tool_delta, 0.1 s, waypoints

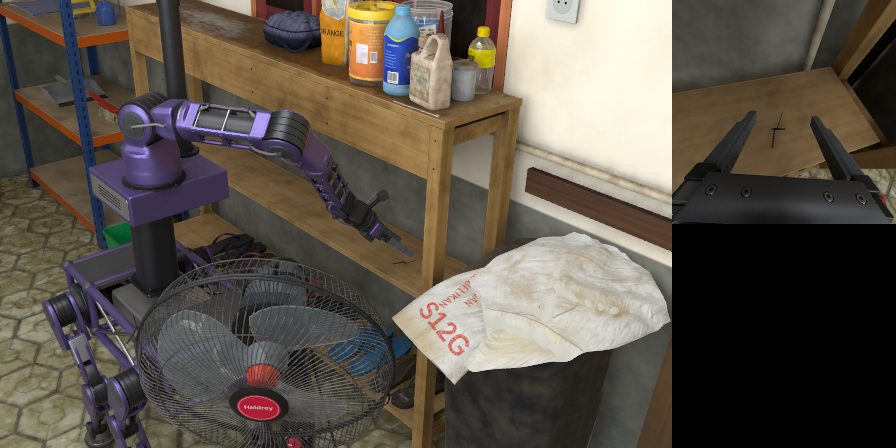R 187 1030 1875, 72 66 24, 32 -1 -95, 80. Camera 1676, 0 46 89, 100 0 0

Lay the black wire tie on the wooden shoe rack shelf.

R483501455500500500500
